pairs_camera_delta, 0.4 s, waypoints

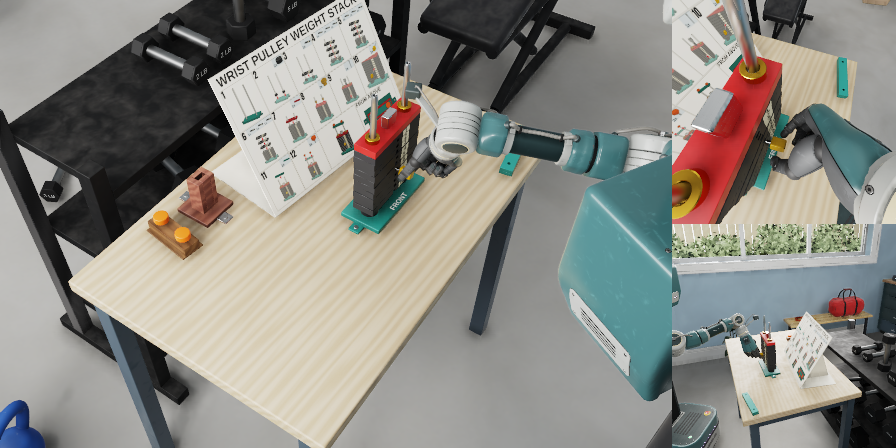R 141 -101 1437, -54 54 64, 53 -37 76, 21, tips 15 22 124, 16 71 126, 6 43 74, -10 40 66, -21 39 59. Base. Camera 1108, 0 -67 -75

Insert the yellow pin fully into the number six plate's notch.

position x=+0 y=+0 z=+1 rotation rx=+0.1 ry=+0.1 rz=+0.0 grip=-8 thumb thumb_x=+0 thumb_y=+5 thumb_z=+0 index index_x=+0 index_y=-6 index_z=-1 middle middle_x=+0 middle_y=+0 middle_z=+0 ring ring_x=+0 ring_y=+0 ring_z=+0 little little_x=+0 little_y=+0 little_z=+0 | base forward=+0 left=+0 turn_left=+0.0
